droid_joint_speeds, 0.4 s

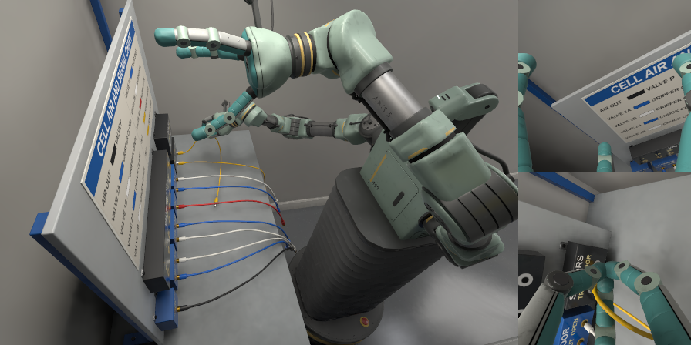R joints 41 45 -17 103 52 -104 -106, 634 -480 1018, 73 -37 -58, -51 26 -82, 0, tips 0 -4 146, 5 4 148, -5 4 148. L joints 139 11 -95 67 -139 82 -51, 655 40 1536, 98 0 -17, 0 -100 0, 142, tips 0 82 147, 71 -41 147, -71 -41 147. Torso joints 360. Base. Camera 639 403 1732, -19 -65 -74, -98 20 8

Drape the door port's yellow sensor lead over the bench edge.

[0.05, 0.25, 0.18, 0.41, 0.87, -0.82, 0.53, 0.55, 0.000, 0.000, 0.000, 0.000, 0.000, 0.000, 0.000, 0.000, 0.000, 0.00, 0.00, 0.00, 0.00, 0.00, 0.00, 0.00, 0.00, 0.000, 0.000, 0.000, 0.000, 0.000, 0.000, 0.000, 0.000, 0.000, 0.000, 0.000, 0.000, 0.000]
